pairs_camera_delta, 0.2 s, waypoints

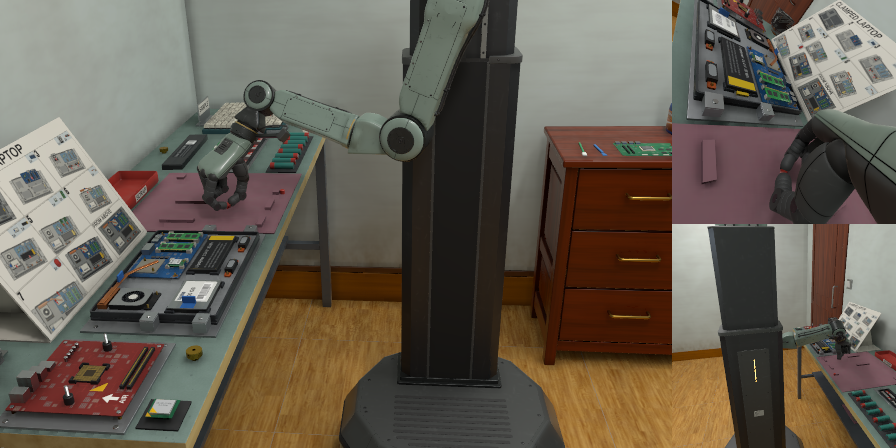R -252 -38 1547, -1 88 47, -77 29 -57, 0, tips 23 42 128, 25 66 131, 8 54 76, -14 51 68. Base. Camera 618, -4 -91 -41

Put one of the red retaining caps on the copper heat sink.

position x=-1 y=+0 z=+2 rotation rx=+21.3 ry=-8.5 rz=+15.7 grip=+1 thumb thumb_x=+1 thumb_y=+6 thumb_z=-3 index index_x=+1 index_y=-7 index_z=-4 middle middle_x=+0 middle_y=+0 middle_z=+0 ring ring_x=+0 ring_y=+0 ring_z=+0 | base forward=+0 left=+0 turn_left=+0.0
